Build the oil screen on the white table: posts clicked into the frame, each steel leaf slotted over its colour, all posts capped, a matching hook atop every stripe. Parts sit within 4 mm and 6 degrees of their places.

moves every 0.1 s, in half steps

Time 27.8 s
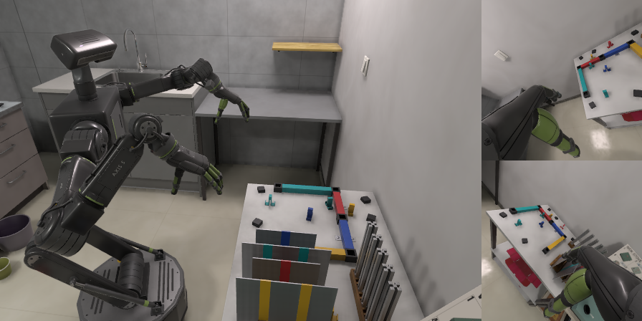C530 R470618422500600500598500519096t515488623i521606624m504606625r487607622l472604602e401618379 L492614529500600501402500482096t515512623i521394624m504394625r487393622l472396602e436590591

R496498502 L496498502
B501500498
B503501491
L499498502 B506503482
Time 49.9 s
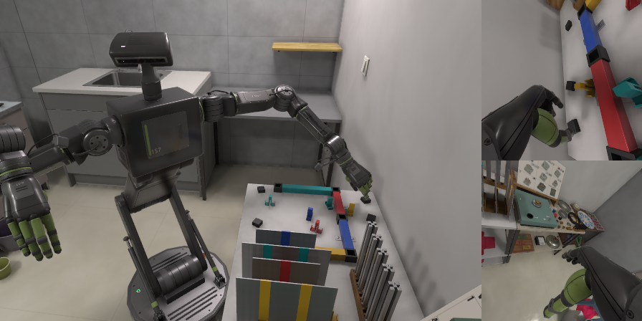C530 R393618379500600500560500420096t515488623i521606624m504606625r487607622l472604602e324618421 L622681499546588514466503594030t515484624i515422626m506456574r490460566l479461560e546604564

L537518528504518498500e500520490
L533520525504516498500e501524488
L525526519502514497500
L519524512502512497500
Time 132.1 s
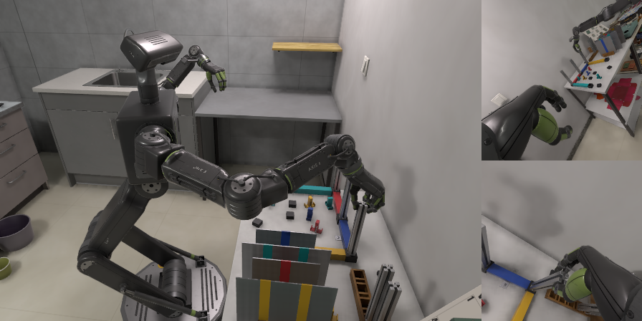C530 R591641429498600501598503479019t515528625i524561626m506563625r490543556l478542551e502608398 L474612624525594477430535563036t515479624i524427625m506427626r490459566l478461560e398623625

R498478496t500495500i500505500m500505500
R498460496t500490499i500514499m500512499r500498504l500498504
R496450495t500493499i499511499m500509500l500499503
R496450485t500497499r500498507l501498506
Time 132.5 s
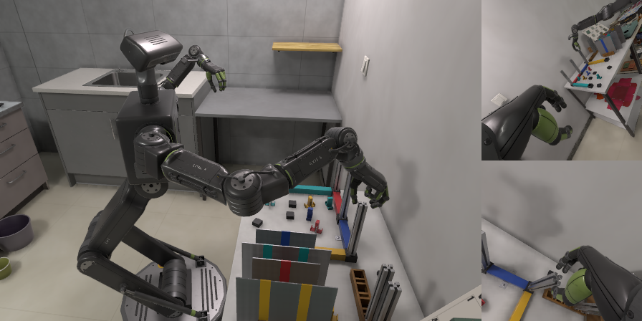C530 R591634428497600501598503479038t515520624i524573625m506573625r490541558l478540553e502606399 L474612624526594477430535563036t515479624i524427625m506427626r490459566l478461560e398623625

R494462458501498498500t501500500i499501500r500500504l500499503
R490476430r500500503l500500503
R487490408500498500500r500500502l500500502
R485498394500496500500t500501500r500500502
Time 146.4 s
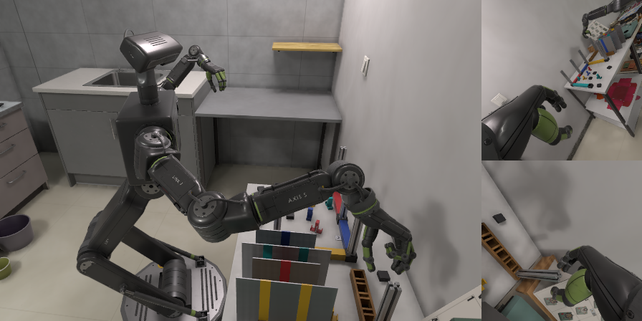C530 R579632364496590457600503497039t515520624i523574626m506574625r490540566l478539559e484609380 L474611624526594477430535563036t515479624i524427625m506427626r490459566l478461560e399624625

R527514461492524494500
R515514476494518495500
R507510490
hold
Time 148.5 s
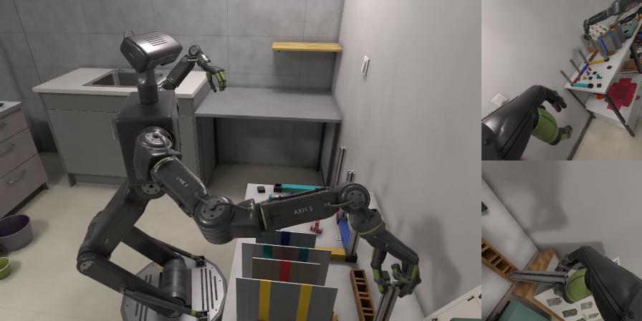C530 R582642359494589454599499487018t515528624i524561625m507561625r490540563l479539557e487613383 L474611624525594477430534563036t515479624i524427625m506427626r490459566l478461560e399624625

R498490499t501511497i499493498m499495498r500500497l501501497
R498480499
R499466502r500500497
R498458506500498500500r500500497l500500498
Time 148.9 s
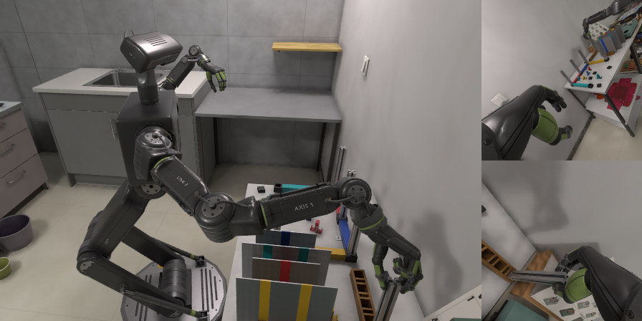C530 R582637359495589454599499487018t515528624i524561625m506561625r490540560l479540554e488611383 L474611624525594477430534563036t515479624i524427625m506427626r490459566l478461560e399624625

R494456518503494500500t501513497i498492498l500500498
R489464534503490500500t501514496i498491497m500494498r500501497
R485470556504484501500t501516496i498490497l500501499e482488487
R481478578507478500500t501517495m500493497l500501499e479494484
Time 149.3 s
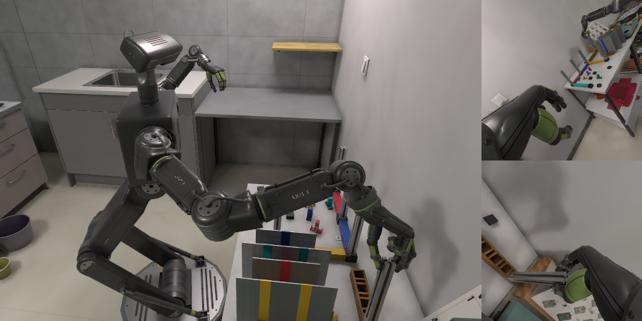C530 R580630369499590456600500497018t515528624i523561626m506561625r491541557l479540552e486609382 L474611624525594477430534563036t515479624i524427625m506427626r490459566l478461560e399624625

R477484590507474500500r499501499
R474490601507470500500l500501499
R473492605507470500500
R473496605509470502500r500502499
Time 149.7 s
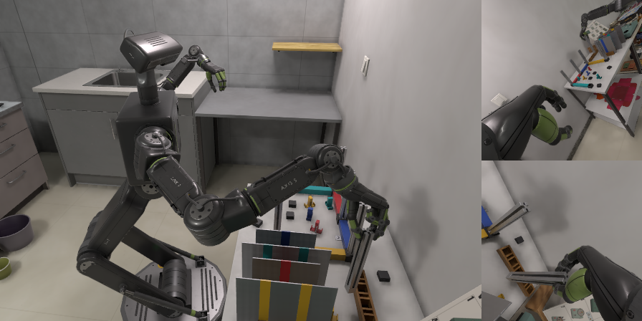C530 R575629391508592461598499518017t515528624i523561626m506561625r490542556l478542551e482610379 L474611624525594477430534563036t515479624i524427625m506427626r490459566l478461560e399624626

R474498603509470502500
R474498603510470500500
R475498606508470499500e502500501
R476498605507470500500
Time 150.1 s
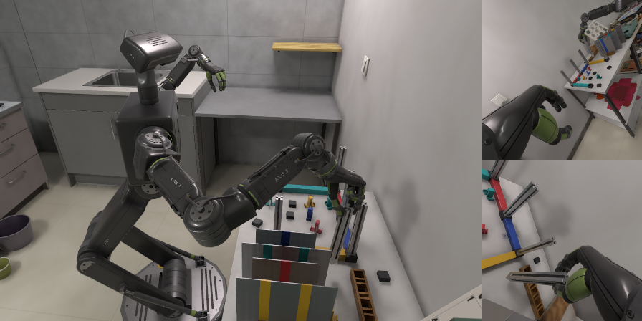C530 R570629413516593468592498539017t515528624i523561626m506561625r490543556l478542551e482611379 L474611624526594477430535563036t515479624i524427625m506427626r490459566l478461560e399624626

R475496602509470502500
R474498603509470502500
R474498603508472499500
R474498603508472499500
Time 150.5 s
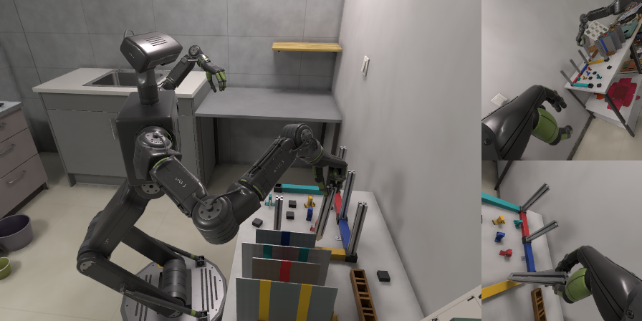C530 R565629436522595477581495558017t515528624i523561626m506561625r490543556l478542551e486612382 L474612624525594477430535563036t515479624i524427625m506427626r490459566l478461560e399624625

R475498602509470502500
R475498602509470502500
R477498600507470500500
R474498603508470499500e533504535
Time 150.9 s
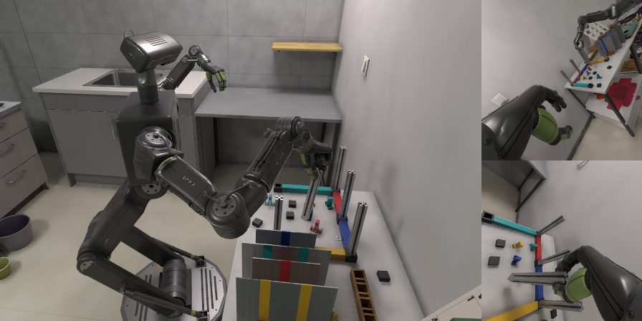C530 R560629459525596488566492574017t515528624i523561626m506561625r490543556l478542551e493615388 L474612624525594477430535563036t515479624i524427625m506427626r490459566l478461560e399624625

R474498603510470500500
R474498601509470502500
R475500599507470500500
R477500600508470499500
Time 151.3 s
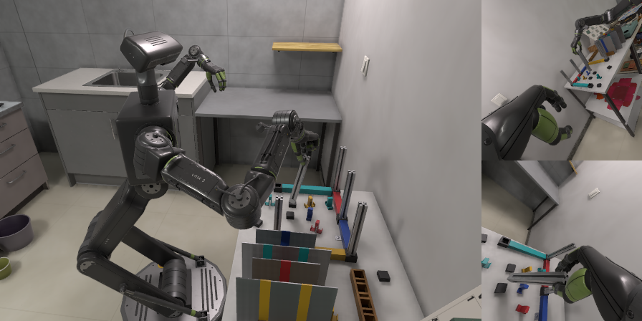C530 R555629481527596499548488587017t515528624i523561626m506561625r490543556l478542551e501617398 L474612624525594477430535563036t515479624i524427625m506427626r490459566l478461560e399624625

R477500600510470500500
R475500599509472502500
R476500597507472500500
R477502593508472499500
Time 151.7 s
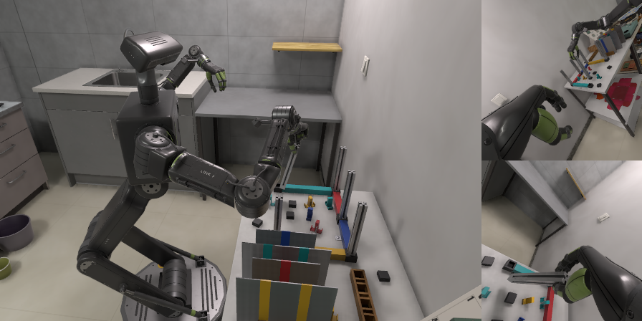C530 R550630504525596510529483594017t515528624i523561626m506561625r490543556l478542551e508619411 L474612624525594477430535563036t515479624i524427625m506427626r490459566l478461560e399624625

R481506578507476500500
R484510561506482499500
R488508539504488498500
R491504521503492500500
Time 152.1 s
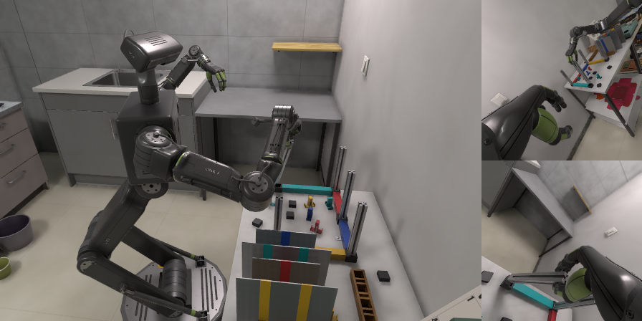C530 R548632516524596516517480597017t515528624i523561626m506561625r490543556l478542551e511622420 L474612624525594477430535563036t515479624i524427625m506427626r490459566l478461560e399624625

R495500506
R497498500
hold
hold
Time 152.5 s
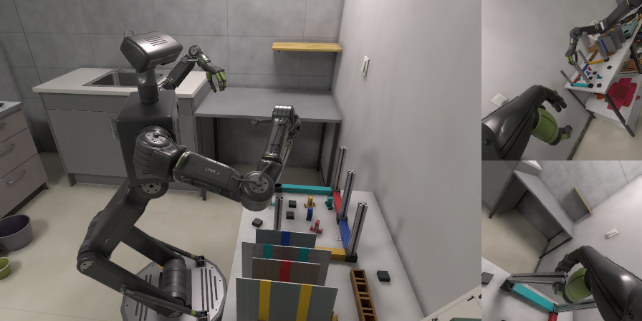C530 R547632517523596516516480597017t515528624i523561626m506561625r490543556l478542551e511622421 L474612624526594477430535563036t515479624i524427625m506427626r490459566l478461560e399624625

hold
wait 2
R495496496
hold
hold
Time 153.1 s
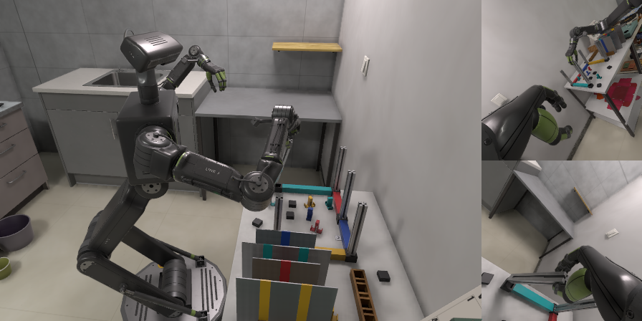C530 R547632517523596516516480597017t515528624i523561626m506561625r490543556l478542551e511622421 L474612624525594477430535563036t515479624i524427625m506427626r490459566l478461560e399624625

R500498497
R500500497t501516496i499489496m500494498
R500506500
R503514500
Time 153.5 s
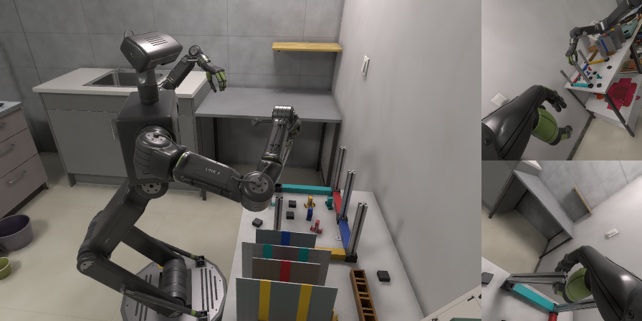C530 R547633517523596516516480597017t515528624i524560625m507561625r490543556l478542551e511623421 L474612624525594477430535563036t515479624i524427625m506427626r490459566l478461560e399624625

R504520501
R504520498e498504499
R506512492
R510502483
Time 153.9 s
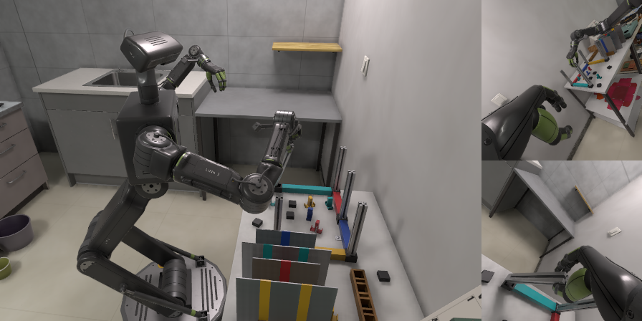C530 R549637517523596516516480597017t514528624i524560625m507561625r490543556l478542551e510624421 L474612624525594477430535563036t515479624i524427625m506427626r490459566l478461560e399624625

R513500480t503516495m499493497
R512500481498500499500
R498498496495500494500
R485496514488500489500
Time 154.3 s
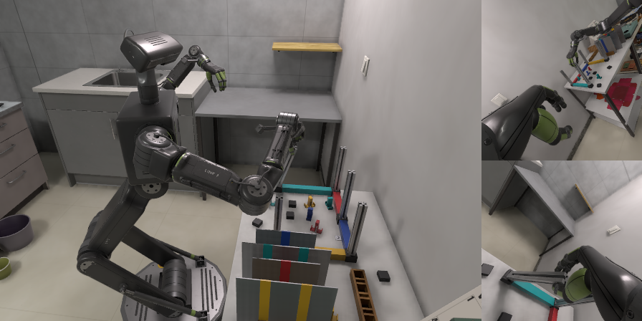C530 R551638514525596515516481597018t515528624i524560625m506561625r490543556l478542551e510624419 L474612624525594477430535563036t515479624i524427625m506427626r490459566l478461560e399624625

R476494522485500486500
R475496523484500485500
R475498523485500484500
R475502523486500485500
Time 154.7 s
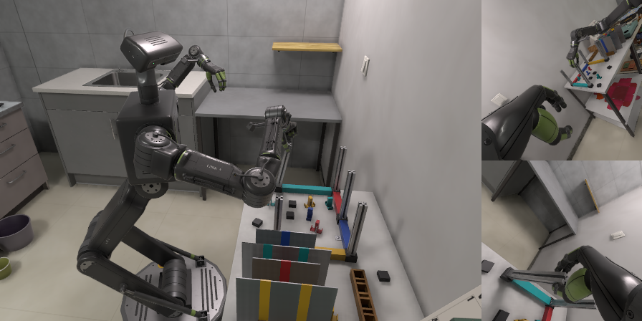C530 R547638519535593504514490599018t516528624i524560625m506560625r490543556l478542551e512621424 L474612624525594477430535563036t515479624i524427625m506427626r490459566l478461560e399624625

R476504525486500485500
R479502521487500488500
R485500514490500493500
hold
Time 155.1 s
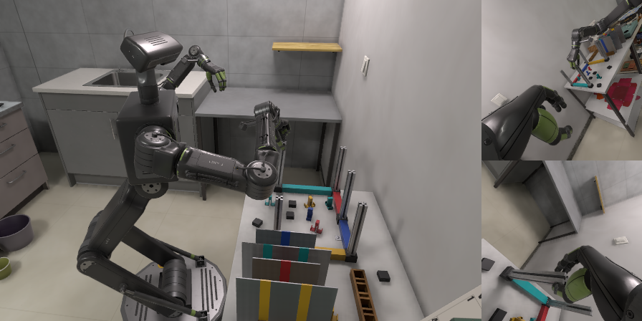C530 R543639524543590496514498599018t516528624i524560625m506560625r490543556l478542551e514619430 L474612624525594477430535563036t515479624i524427625m506427626r490459566l478461560e399624625

hold
hold
hold
R491508508495502496500t502520494i497488496
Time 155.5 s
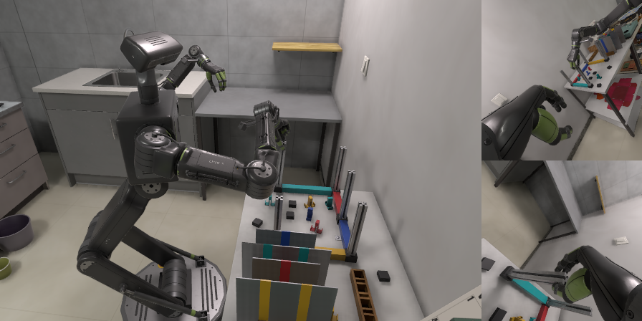C530 R543639524543590496514498599018t516528624i524560625m506560625r490543556l478542551e514618430 L474612624525594477430535563036t515479624i524427625m506427626r490459566l478461560e399624625

R484518518490502493500t502522493i497487495m500493497
R486524515492500494500m500492497
R494524505t502522493
R497526498
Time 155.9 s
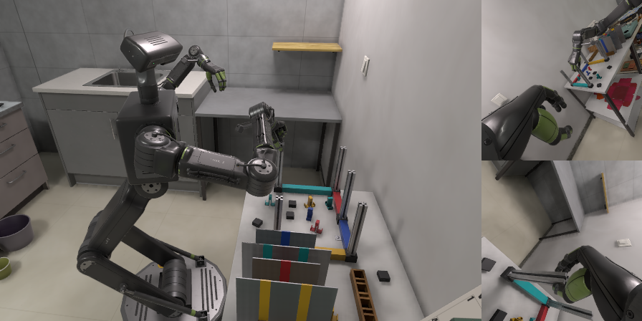C530 R541642527547588491514502599017t514528624i523560625m507560625r490543556l478542551e514619434 L474612624526594477430535563036t515479624i524427625m506427626r490459566l478461560e399623625

R498532493
R500532493t504523493i498489496m499491496
hold
hold
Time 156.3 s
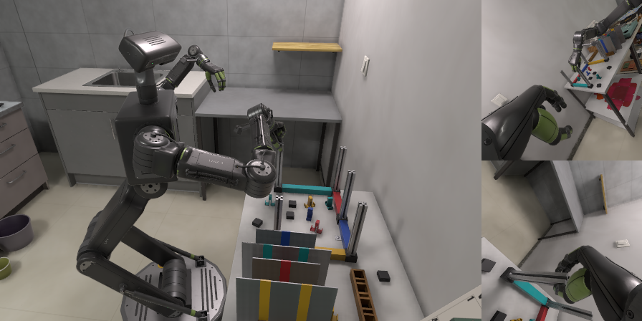C530 R541643527548587492514501599016t512528624i523559625m506560624r490543556l478542551e514620434 L473611624526594477430535563036t515479624i524427625m506427626r490459566l478461560e399624625

hold
R502534491
R503536490
hold
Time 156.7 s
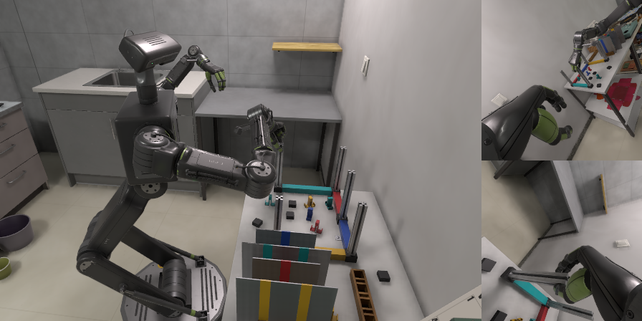C530 R541643526549587492514501599016t512528624i523559625m506560624r490543556l478542551e514620434 L473611624526594477430535563036t515479624i524427625m506427626r490459566l478461560e399624625

R503532492
R504518495
R504504495
R502496497
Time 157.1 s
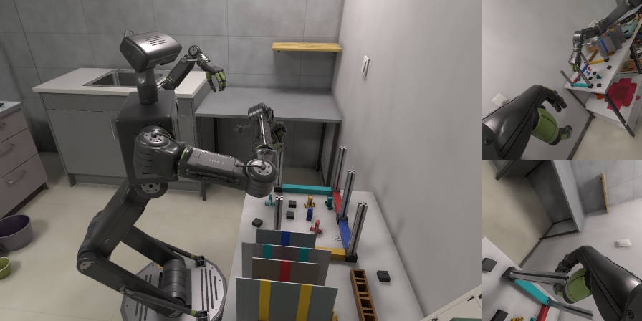C530 R541642526547588491514502599017t513528624i523559625m506560624r490543556l478542551e514620434 L474612624526594477430535563036t515479624i524427625m506427626r490459566l478461560e399624625

R502492497
R501490496
R500492497
Rt502523492
hold
R500494497t501517495i499491497m500493497
R500496497t500506499i500497499m500498499
Rt500499500i500501500m500501500
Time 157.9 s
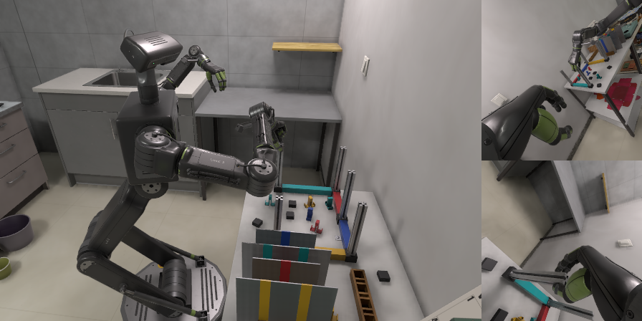C530 R541642526546588491514503599018t514528624i524560625m507561625r490543556l478542551e514619434 L474612624526594477430535563036t515479624i524427625m506427626r490459566l478461560e399623625

Rt500497500i499503500m500503500
R500496497t500495500i499505500m500505500
R500488497t500492500i500512500m500511500r500498504l500499504
R497478498t501495500i501510500r500499503l500499503
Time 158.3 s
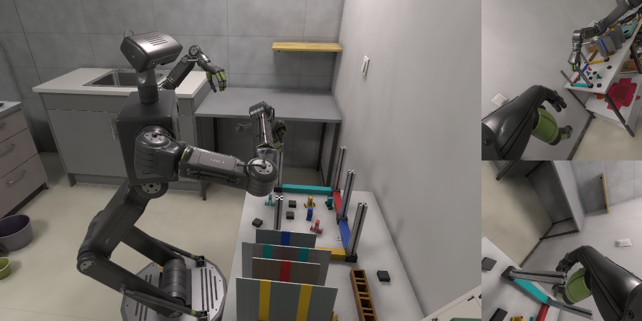C530 R541641526547588491514502599029t514523625i523566625m507566625r490543556l478541551e514619434 L474612624525594477430535563036t515479624i524427625m506427626r490459566l478461560e399624625

R497464498t501498500m500506500r500498507l501498506
R498456499r500499504l500499503
R498458499t500501500r500500504l500500503
R498468499r500500502l500500502
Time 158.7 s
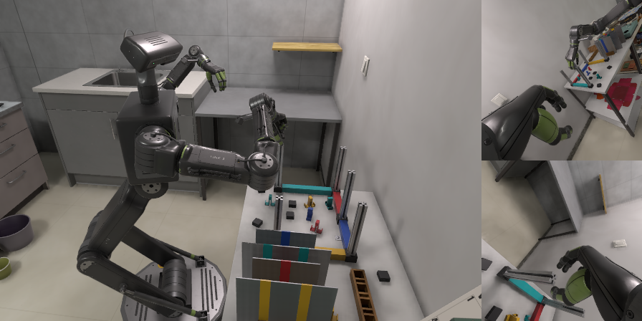C530 R541633526547588491514503599037t515520625i524573625m507572625r490541563l478540557e515614436 L474612624526594477430535563036t515479624i524427625m506427626r490459566l478461560e399624625

R498482496r500500502
hold
Rr500500502l501500501
Rr500499501
Rr500499501
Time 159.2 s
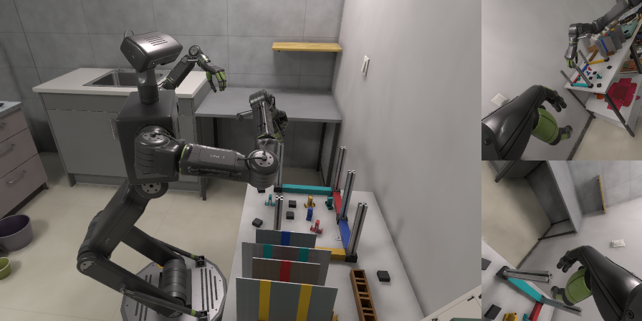C530 R541631526547588491514503599037t515521625i524573625m507572625r490541565l479540559e515613436 L474612624525594477430535563036t515479624i524427625m506427626r490459566l478461560e399624625

Rr500499501
R499492492t500506500i500495500m500496500
R499482479e500488487
R497478455m500496500e497486465
R494484428t500505500i500495500m500496500l500499501e490496434
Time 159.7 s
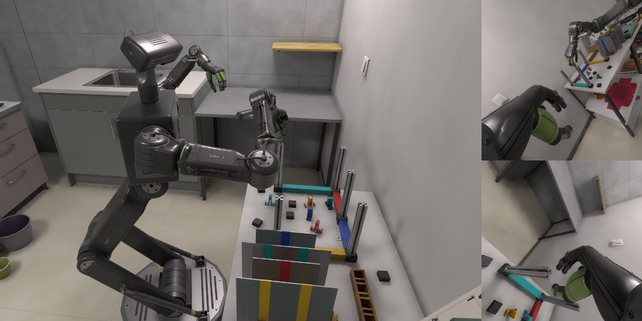C530 R541628522547588491514503599027t515526625i524568625m507569625r490540566l479540559e515611432 L474612624525594477430535563036t515479624i524427625m506427626r490459566l478461560e399624625

R494492405503498500500t500503500m500496500
R494498392t500505499i499498500m500498500r500500499l500499500
R492502388503498500500t500501500i500499500m500498500r499500500
R493502390t500507498i499497499m500497499r500500499l500501499
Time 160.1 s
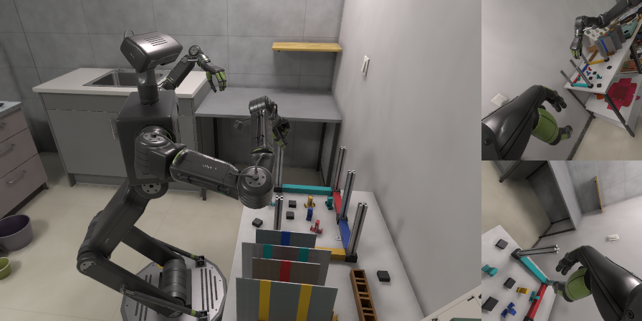C530 R540628500547588494513500599020t515530624i523565625m507565625r490540566l479538559e509614411 L474611624526594477430535563036t515479624i524427625m506427626r490459566l478461560e399624625

R493502390t500499500i501500500m500501500r500500501l500501500
R492500388500500500500m500500501
R490498387i500501501
R492494388502498501500
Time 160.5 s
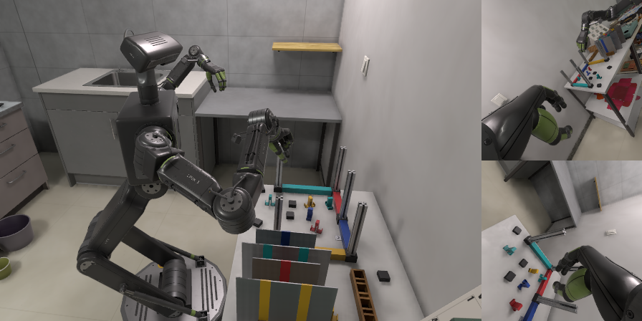C530 R538628477548588494513500599020t515530624i524565625m507565626r490540567l479539559e494615390 L474612624526594477430535563036t515479624i524427625m506427626r490459566l478461560e399624625

R491492390
R489488389r500500499
R487490388500500500500
R486492389
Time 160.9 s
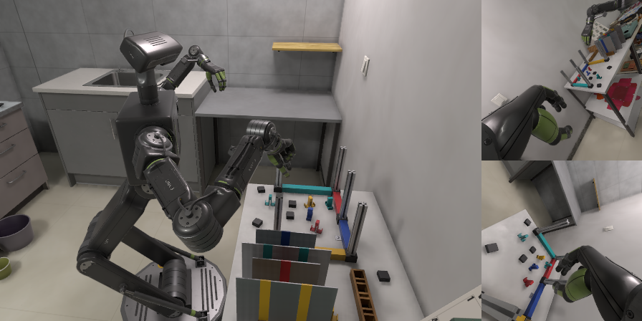C530 R536626453548588496511499599020t515530624i523564626m507565626r490540566l479539559e474611374 L474612624526594477430535563036t515479624i524427625m506427626r490459566l478461560e399624625

R486498389
R486506389
R486516389502502501500
R487524392
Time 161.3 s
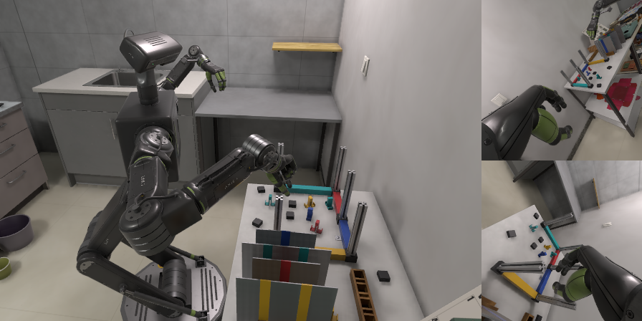C530 R533628430548588496512498599020t515530624i523564626m507565626r490540566l479539559e451601366 L474611624526594477430535563036t515479624i524427625m506427626r490459566l478461560e399624625

R485530394e420464492
R486534396e436472499
R486536399499502502500e449478501
R487542408
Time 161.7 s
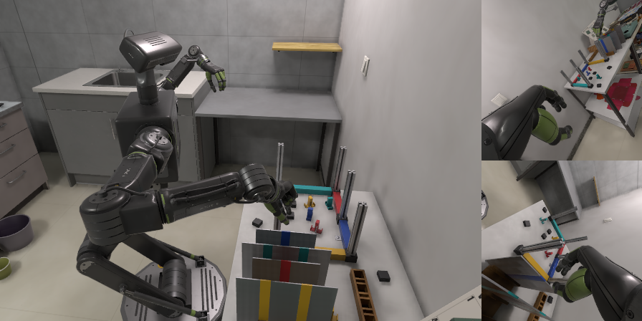C530 R530635408547588496513497599020t515530624i523564626m507565626r490540566l479539559e436594365 L474611624526594477430535563036t515479624i524427625m506427626r490459566l478461560e399624625

R490538427
R493532450500500500500
R497522470
hold
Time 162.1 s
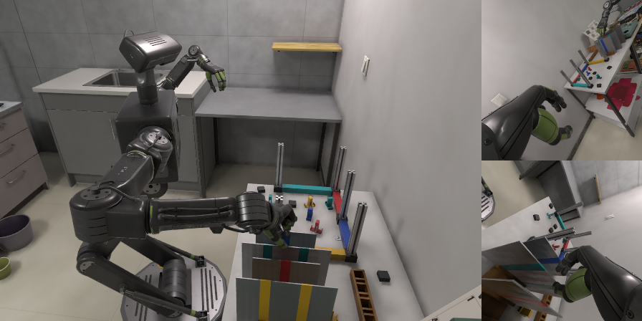C530 R528641396547588496513497599020t515530624i523564626m507565626r490540566l479539559e432593365 L474611624526594477430535563036t515479624i524427625m506427626r490459566l478461560e399624625

hold
R502500501
hold
R500512500t500504501i500494500m500494500
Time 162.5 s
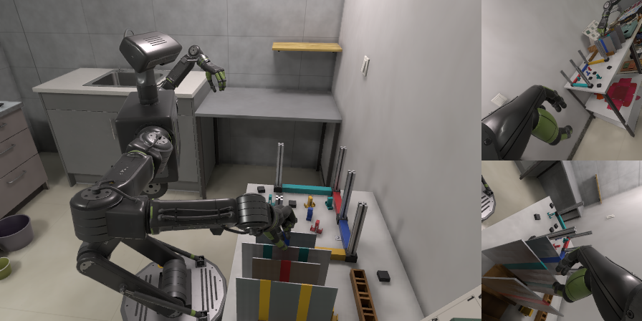C530 R528642396547588496513497599020t515530624i523564626m507565626r490540566l479539559e432593365 L474611624526594477430535563036t515479624i524427625m506427626r490459566l478461560e399624625

R502534501499500502500
R503546500t500504500i500493499m500494499
R503538500t500506499i500493499m500494499
R500524500t500506500i500494500m500494500
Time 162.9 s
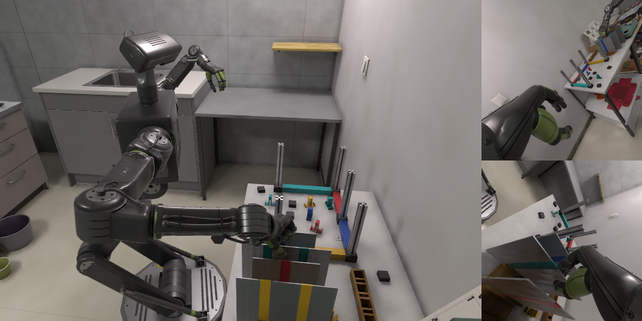C530 R528649396547588496514498599008t515534624i523557625m507558625r490540566l479539559e434594365 L474611624526594477430535563036t515479624i524427625m506427626r490459566l478461560e399624625

R500510500
Rt500504500i500496500m500495500
Rt500502499i500498499m500499499
Rt500508497i499495498m499496498r500500499l500500499
Rt501514494i498493497m499494496r500500497l500500497
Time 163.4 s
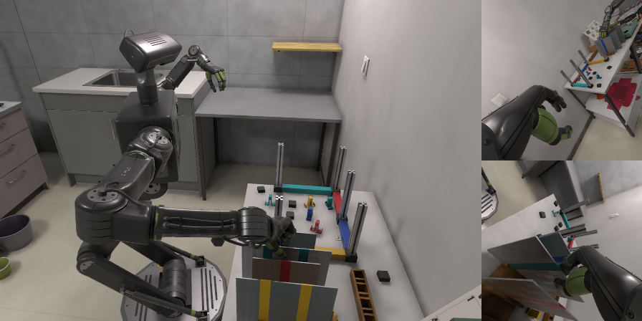C530 R528651396547588496513498599000t515538625i524553626m507553625r490540566l478539559e434594365 L474611624526594477430535563036t515479624i524427625m506427626r490459566l478461560e399624625

Rt502518493i498491496m499492496l501500497
Rr500500497
R500494500r500500497l501501498
R500484500l501501498
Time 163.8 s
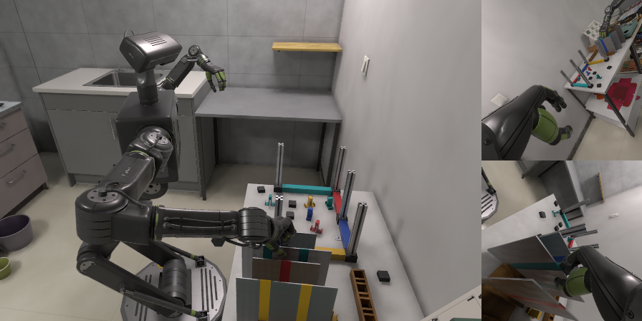C530 R528651396546588496514498599000t516539624i524552625m506552625r490540562l479540556e434594365 L474611624526594477430535563036t515479624i524427625m506427626r490459566l478461560e399624625

R502466501t501516494r500500497l500500498
R502444501497500500500r500500497l500500498
R502422504494500501500
R504404508490500500500r500501498l500501498
